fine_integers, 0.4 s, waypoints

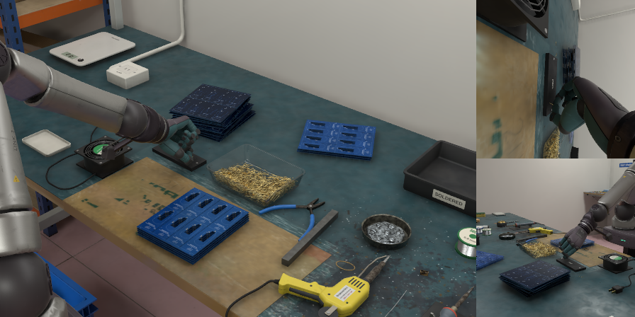R 626 200 16, 45 -46 -76, 71 70 0, 0, tips 18 40 106, 19 50 107, 7 44 68, -10 41 60, -21 41 55. Base. Camera -263 -746 821, 63 57 -53, 67 -74 -1
62601,20005,1643,9542,22818,-3517,0,1765,4036,10600,1935,5045,10722,670,4378,6777,-1008,4110,6048,-2149,4056,5452,0,0,0

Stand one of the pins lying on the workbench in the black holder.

62507,20039,2024,8619,21668,-4778,4,1857,4382,10392,2031,4770,10513,669,4379,6864,-1002,4100,6015,-2149,3956,5552,-1,14,-1
